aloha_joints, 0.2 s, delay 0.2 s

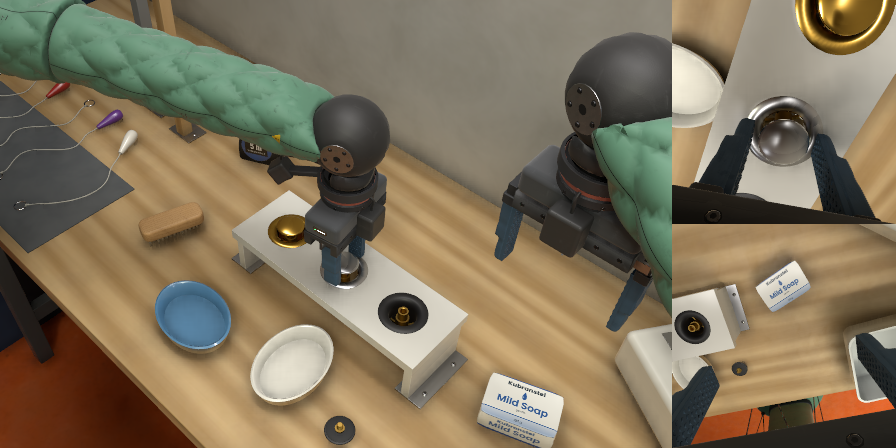R joints 102 38 -69 100 105 -115 67, 723 -150 285, 0 0 -100, 0 -100 0, 110. L joints 116 39 -108 109 -72 83 -14, 720 115 98, 0 0 -100, 99 17 0, 47. Torso joints 474. Camera 268 -284 802, 51 47 -72, 69 -73 1
[2.031, 0.676, -1.880, 1.901, -1.249, 1.449, -0.252, 0.42, 1.773, 0.664, -1.204, 1.751, 1.830, -2.014, 1.173, 1.00, 0.474]

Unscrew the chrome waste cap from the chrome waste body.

[1.961, 0.693, -1.792, 1.903, -1.290, 1.505, -1.140, 0.42, 1.773, 0.664, -1.204, 1.751, 1.830, -2.014, 1.173, 1.00, 0.475]
